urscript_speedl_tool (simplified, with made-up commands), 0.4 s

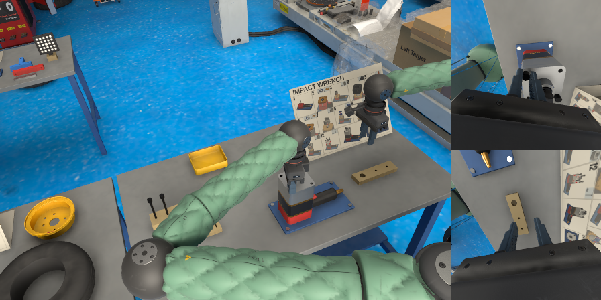R 425 865 973, 0 100 0, -35 0 94, 34. L 128 845 746, 0 100 0, -4 0 100, 15. Camera 1035, -6 67 74, 100 9 0

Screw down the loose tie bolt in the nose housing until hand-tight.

right: speedl(in_tool([0.000, 0.000, 0.000, 0.00, 0.00, 0.00]), a=5)
right: rq_move(177)
left: speedl(in_tool([0.000, 0.000, -0.002, 0.00, -0.01, 2.03]), a=5)
left: rq_move(240)
